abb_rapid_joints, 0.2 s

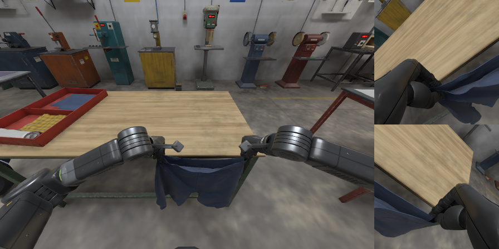R joints 78 66 -70 129 54 -77 61, 452 -239 881, -1 0 -100, 100 5 -1, 0, tips 10 50 122, 21 45 124, 1 55 128, -13 47 122, -28 49 109. L joints 66 34 -57 126 40 -104 66, 452 102 880, -1 0 -100, -100 5 1, 0, tips 16 -39 125, 22 -51 126, 3 -48 125, -12 -47 122, -27 -49 109. Torso joints 212. Base. Camera 144 -2 1308, 77 -1 -64, -1 -100 0
T_ROB_R: MoveAbsJ [78.4,66.1,-70.5,129.4,54.4,-77.4,60.5], vmax, fine, tool0;
T_ROB_R: g_MoveTo 0.0;
T_ROB_R: Set_thumb [9.6,49.9,121.7];
T_ROB_R: Set_index [21.4,45.3,123.9];
T_ROB_R: Set_middle [0.9,54.7,128.5];
T_ROB_R: Set_ring [-12.9,47.2,121.6];
T_ROB_R: Set_little [-27.6,48.9,109.4];
T_ROB_L: MoveAbsJ [66.1,34.1,-57.3,126.4,39.7,-103.9,66.0], vmax, fine, tool0;
T_ROB_L: g_MoveTo 0.0;
T_ROB_L: Set_thumb [15.6,-39.0,124.6];
T_ROB_L: Set_index [21.6,-51.1,125.9];
T_ROB_L: Set_middle [3.5,-48.1,125.2];
T_ROB_L: Set_ring [-12.4,-47.1,122.0];
T_ROB_L: Set_little [-27.2,-48.9,109.3];
Set_torso [211.9];
Set_base [0.0,0.0,0.0];

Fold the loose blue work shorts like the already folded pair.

T_ROB_R: MoveAbsJ [77.4,66.2,-64.8,131.4,55.8,-80.6,59.9], vmax, fine, tool0;
T_ROB_R: Set_thumb [20.9,84.0,99.8];
T_ROB_R: Set_index [18.2,25.2,112.9];
T_ROB_R: Set_middle [5.2,35.5,118.2];
T_ROB_R: Set_ring [-12.8,48.0,121.7];
T_ROB_L: MoveAbsJ [67.0,32.7,-54.4,128.7,39.4,-107.9,65.6], vmax, fine, tool0;
T_ROB_L: Set_thumb [21.6,-82.5,98.7];
T_ROB_L: Set_index [17.9,-24.0,111.9];
T_ROB_L: Set_middle [5.4,-36.0,118.1];
T_ROB_L: Set_ring [-12.4,-47.9,122.0];
T_ROB_L: Set_little [-27.1,-48.9,109.4];
Set_torso [188.1];
